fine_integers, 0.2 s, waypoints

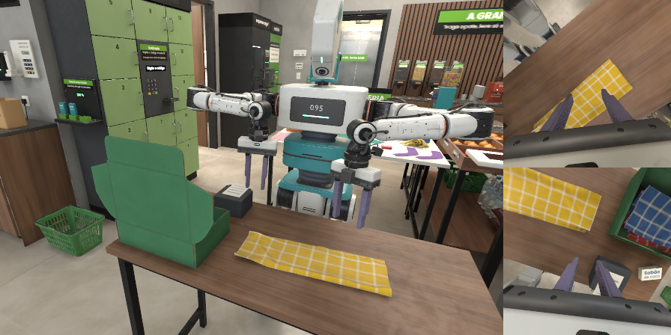R 386 -138 152, 5 -2 -100, 25 -97 3, 42. L 433 183 132, 4 2 -100, 45 89 4, 70. Base. Camera 1186 205 558, -85 -38 -36, -42 91 2
38620,-13849,15242,30937,3900,711,4241,43345,18322,13176,7152,30220,494,7001,0,0,0

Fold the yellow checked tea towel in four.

38347,-14194,16196,31258,1685,467,4391,44577,16653,14131,4907,30783,397,7251,-17,-1,2
